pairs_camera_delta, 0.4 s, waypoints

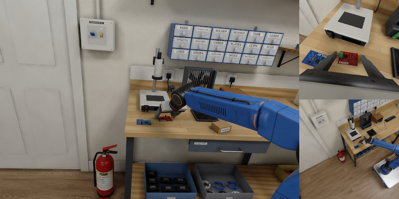R 89 96 1020, -23 42 88, 96 -3 26, 100. Camera 508, 8 -91 -40

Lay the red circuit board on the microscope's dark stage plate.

position x=-1 y=+3 z=+2 grip=-36
